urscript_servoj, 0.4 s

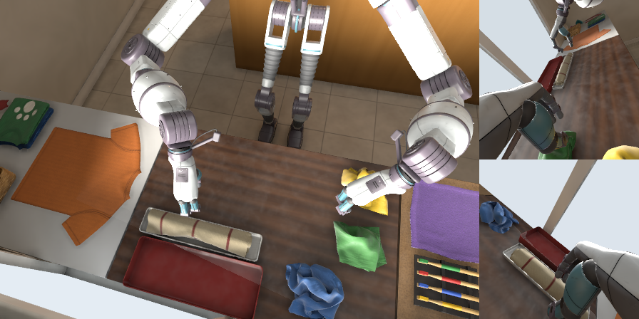R joints 86 36 -53 95 44 -77 35, 854 -147 942, -1 0 -100, 98 18 -1, 51, tips 19 12 153, 30 84 155, 6 84 155. L joints 67 46 -23 97 75 -83 -28, 752 313 942, 0 1 -100, -58 81 1, 30, tips 22 -33 153, 30 -84 155, 6 -83 155. Torso joints 435. Base. Camera 1101 118 1812, -42 -17 -89, -26 96 -7
servoj([1.5001, 0.6343, -0.9177, 1.6528, 0.7735, -1.3524, 0.6070]) # right
rq_move(145) # right
set_thumb([0.019, 0.012, 0.153]) # right
set_index([0.030, 0.084, 0.155]) # right
set_middle([0.006, 0.084, 0.155]) # right
servoj([1.1662, 0.8073, -0.3973, 1.6911, 1.3135, -1.4528, -0.4960]) # left
rq_move(190) # left
set_thumb([0.022, -0.033, 0.153]) # left
set_index([0.030, -0.084, 0.155]) # left
set_middle([0.006, -0.083, 0.155]) # left
set_torso([0.435])
set_base([0.000, 0.000, 0.0000])

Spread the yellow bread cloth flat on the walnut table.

servoj([1.4835, 0.6609, -0.9092, 1.7055, 0.8088, -1.3318, 0.5613]) # right
rq_move(126) # right
set_thumb([0.022, 0.018, 0.154]) # right
set_index([0.030, 0.098, 0.155]) # right
set_middle([0.006, 0.099, 0.155]) # right
servoj([1.0977, 0.8529, -0.3624, 1.7814, 1.2601, -1.4134, -0.3485]) # left
rq_move(143) # left
set_thumb([0.021, -0.021, 0.153]) # left
set_index([0.030, -0.096, 0.155]) # left
set_middle([0.006, -0.096, 0.155]) # left
set_base([0.000, 0.000, 0.0001])
